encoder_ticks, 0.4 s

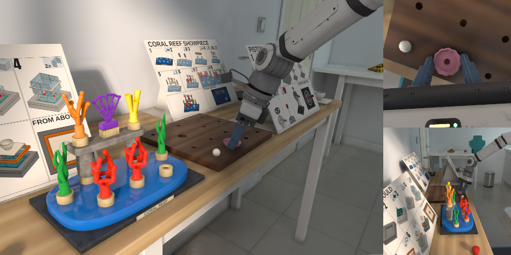R joints 20 6 121 22 40 -62, 504 -101 885, 31 15 -94, 44 -90 1, 46. Torso joints 326. Base. Camera 164 491 1161, 60 -73 -34, -77 -64 4
2272,2119,3428,2303,2505,1345,46,326,0,0,2048

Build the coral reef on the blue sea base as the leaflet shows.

2271,2102,3410,2288,2536,1365,36,326,0,0,2048
